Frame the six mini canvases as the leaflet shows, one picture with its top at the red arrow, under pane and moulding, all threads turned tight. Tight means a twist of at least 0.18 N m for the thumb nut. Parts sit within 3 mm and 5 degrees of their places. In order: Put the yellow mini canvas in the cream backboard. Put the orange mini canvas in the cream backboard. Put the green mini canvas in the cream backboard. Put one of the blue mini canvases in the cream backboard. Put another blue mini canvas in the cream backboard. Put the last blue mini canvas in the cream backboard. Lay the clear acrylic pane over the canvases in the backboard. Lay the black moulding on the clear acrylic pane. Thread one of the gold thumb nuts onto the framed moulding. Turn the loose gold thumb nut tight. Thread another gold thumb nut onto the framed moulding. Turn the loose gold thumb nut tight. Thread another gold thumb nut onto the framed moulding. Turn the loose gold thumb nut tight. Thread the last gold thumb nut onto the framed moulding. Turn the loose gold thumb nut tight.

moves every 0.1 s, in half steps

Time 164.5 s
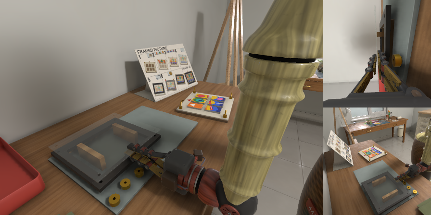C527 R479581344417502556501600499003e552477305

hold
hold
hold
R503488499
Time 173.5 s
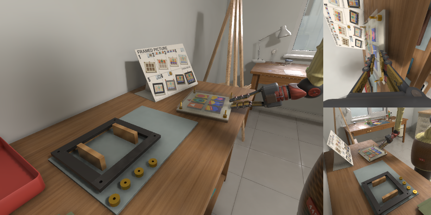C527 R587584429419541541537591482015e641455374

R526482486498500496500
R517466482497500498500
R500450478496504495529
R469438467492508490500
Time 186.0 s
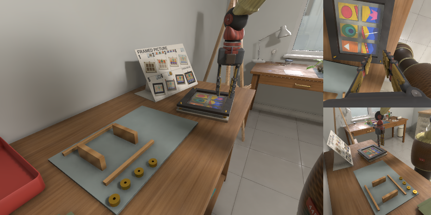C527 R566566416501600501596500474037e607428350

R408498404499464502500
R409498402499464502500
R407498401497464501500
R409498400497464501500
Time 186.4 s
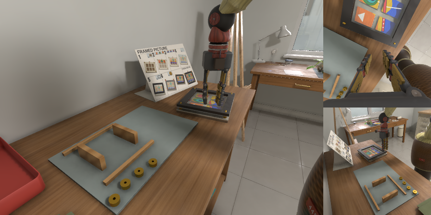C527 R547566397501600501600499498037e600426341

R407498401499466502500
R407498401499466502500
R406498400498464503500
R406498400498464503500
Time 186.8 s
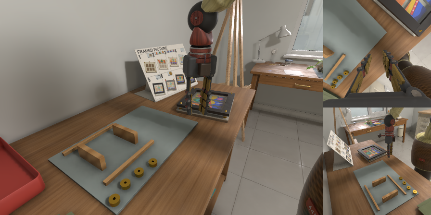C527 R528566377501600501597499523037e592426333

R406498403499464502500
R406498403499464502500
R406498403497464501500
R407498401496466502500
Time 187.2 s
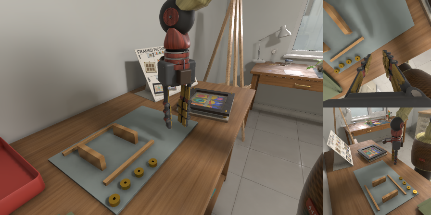C527 R508565358501600501589499546037e582428326

R411506406498466503500
R418518413499468502500
R440540435499476502500
R462560460499486502500
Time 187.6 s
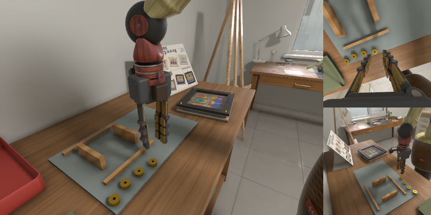C527 R493571342501600501579499562037e571433320

R487562484498494503500
R497548498
R503526502
R503508502499500502500
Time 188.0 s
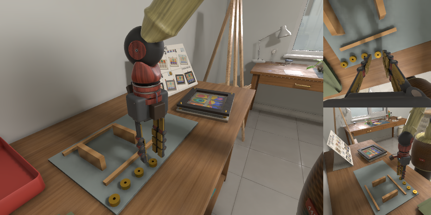C527 R492580341500600500577500563037e566439320

hold
hold
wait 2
R503498502
hold
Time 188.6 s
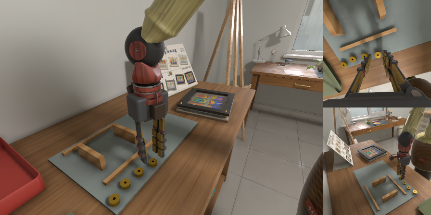C527 R492580341500600500577500563037e566439321

R503498502
Re497518501
hold
hold
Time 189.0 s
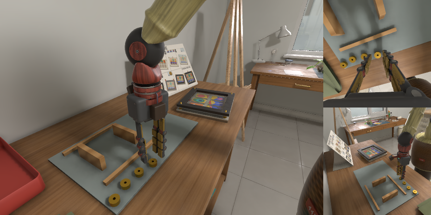C527 R492580341500600500577500563037e566440321

R504510501
R504524501
R504532501
R503528502500500500483
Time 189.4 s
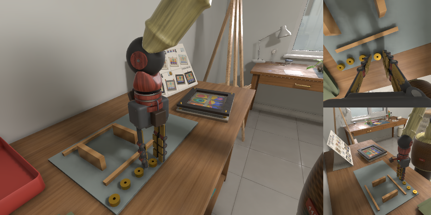C527 R492585341500600500577500563037e565442321

R504516501
hold
hold
hold
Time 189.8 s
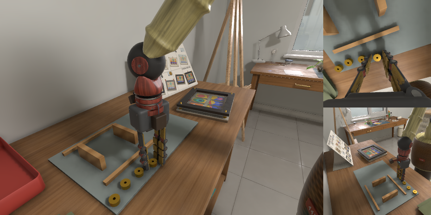C527 R493587341500600500577500563032e564443321

hold
hold
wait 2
R502498501500500500495
R502494501
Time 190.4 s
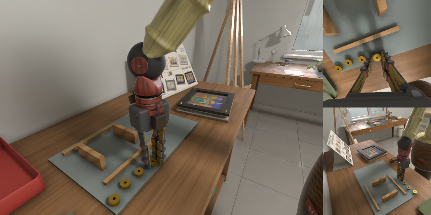C527 R493587341500600500577500563023e564443321

R502478501
R502458501
R503434502
R509420504
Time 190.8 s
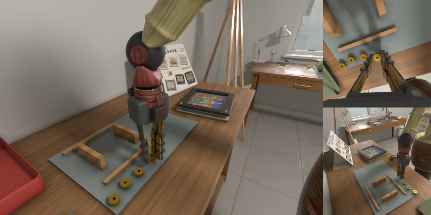C527 R493580341500600500577500563023e567439320

R522418515500502500500
R539428531500506500500
R566452556498512499500
R589476575498518499500
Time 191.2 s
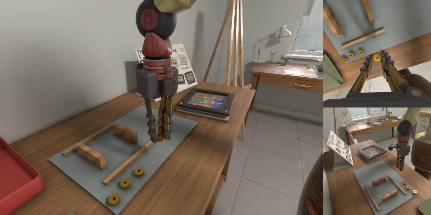C527 R500566347499600500580500560023e577430321

R604492585499520497500
R606496586501520498500
R606496586501518498500
R607498584501518498500
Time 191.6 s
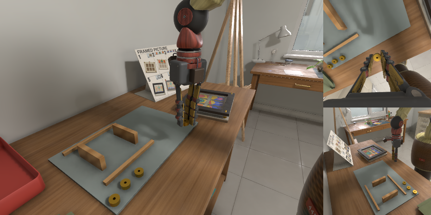C527 R521566364499600499588501548023e589426327

R607498584501520498500
R607498584502520497500
R604496585504520498500
R604496585503520499500
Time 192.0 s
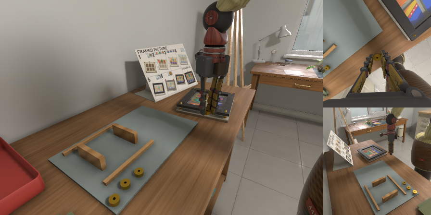C527 R542566381499600499593501536023e599424333

R607498584501520498500
R605500583501518498500
R592512574502516497500
R575528560502514497500
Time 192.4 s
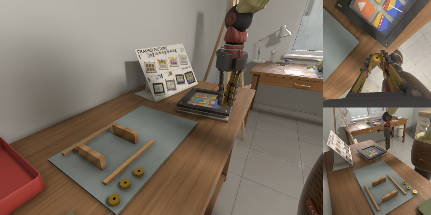C527 R563566398499600499597502523023e607424339

R547540534
R522540515503504499500
R506526502
hold
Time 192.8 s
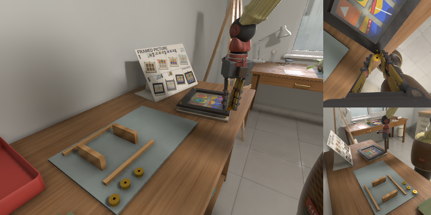C527 R569575403500600500598500519023e606427345

hold
hold
hold
hold
R501496496
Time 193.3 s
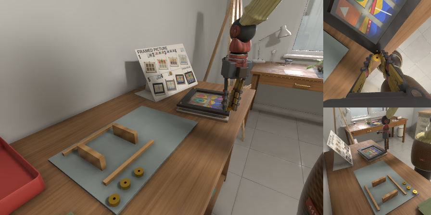C527 R569574403499600500598500519023e606427345

R499496494
hold
hold
hold
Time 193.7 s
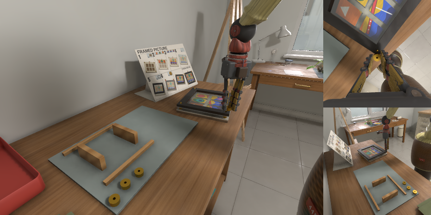C527 R568574403499600500598500519023e606427345

R500496507
R499498516
R499500519500498500500
R498502513500500500500
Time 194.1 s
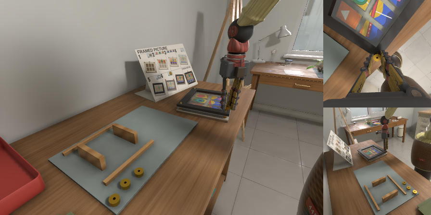C527 R568575406500600500598500520023e606428347

R499500504501504498500
R501502498501512498500
R502502497500522500500
R501504498500530500500
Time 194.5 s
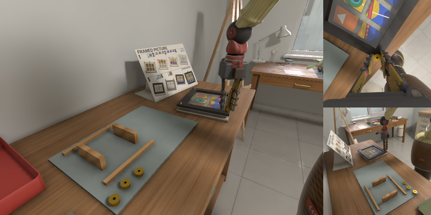C527 R568576407500600500600500509023e605429348

R501504498502532501500
R501504498502528501500
R502500497500518500500
R501496498
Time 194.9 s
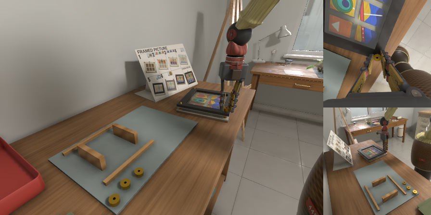C527 R568577407500600500600500492023e605430348

hold
hold
R501496498500548500500
R501496498500596500500
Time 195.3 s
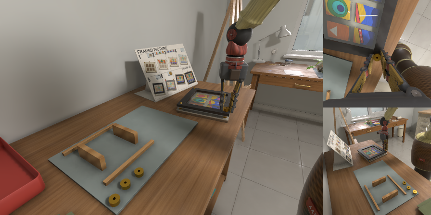C527 R568577407500600500596500471023e605430349

R501496498500622500500
R501496498501622498500
R501496498501622498500
R501496498500624500500
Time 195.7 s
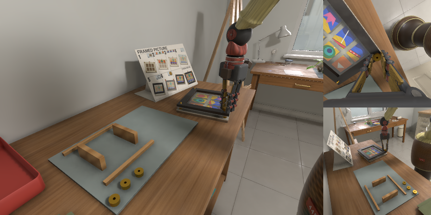C527 R568577407500600500541500409023e605430349

R501496498500624500500
R501496498501624498500
R501496498501622498500
R501496498500622500500
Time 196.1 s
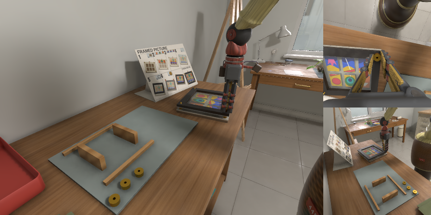C527 R568577407500600500457500410023e604430349

R501498498502624501500
R501498498503624499500
R501498498501624498500
R501498498501622498500
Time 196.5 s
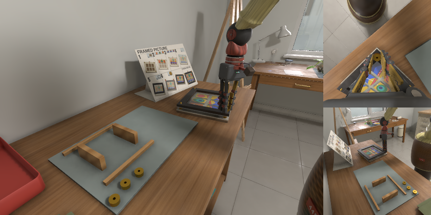C527 R568577407500600500403500475023e604430349

R501498498501622498500
R501498498503622499500
R501498498503624499500
R501498498501624498500
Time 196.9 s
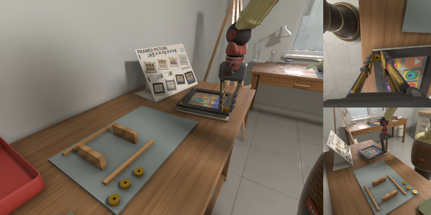C527 R568577407500600500418500557023e604430349

R501498498500624500500
R501498498500624500500
R501498498501622498500
R501498498501622498500
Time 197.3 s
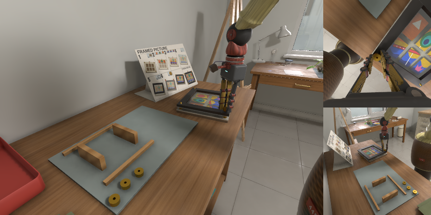C527 R568577407500600500491500600023e604430349

R501498498501624498500
R501498498503616499510
R501498498503576499508
hold
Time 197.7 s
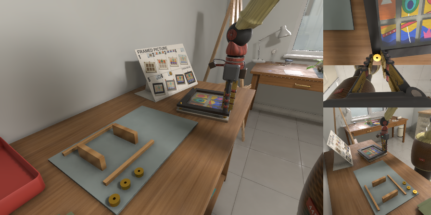C527 R568577407500600500554500584023e604429349

hold
R501498498500500500500
hold
hold
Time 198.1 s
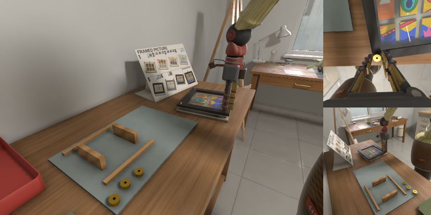C527 R568578407500600500554500584031e604430349

hold
hold
hold
R502496497
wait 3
R499496497500450500500
R499496497500400500500
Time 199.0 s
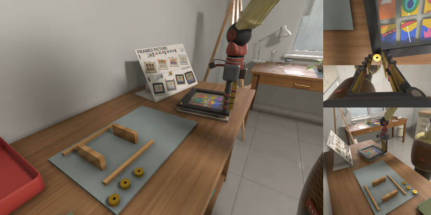C527 R568578407500600500545500590031e604429349

R499496497500374500500
R502496497499372502500
R502496497499372502500
R503496499499372502500
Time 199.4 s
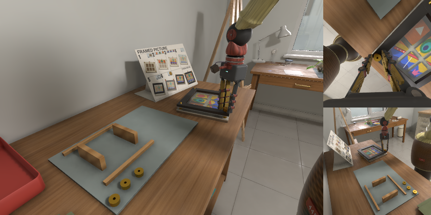C527 R568577406500600500458500591031e604429349

R501496498500372500500
R501498498500372500500
R502498497500372500500
R502498497499372502500
